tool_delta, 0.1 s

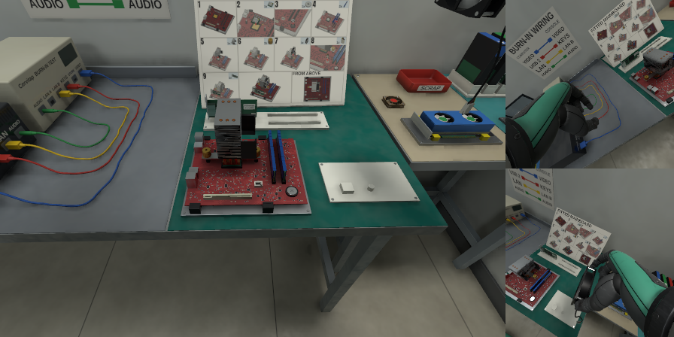R 271 9 371, -34 94 -4, -14 -1 99, 52, tips 15 0 125, 15 88 126, 6 45 62, -10 43 56, -22 42 51. L -331 126 255, 9 99 9, -7 9 -99, 10, tips 15 -29 124, 15 -64 125, 6 -44 75, -10 -40 66, -21 -39 60. Base. Camera 401, 1 72 70, 100 -1 0

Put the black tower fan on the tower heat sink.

R494501500500501500485t502537497i503465494m500499501r500499501l500500500 L505497500500499500501t500501500i499500500m500500500r500500500l500500500 B501498500
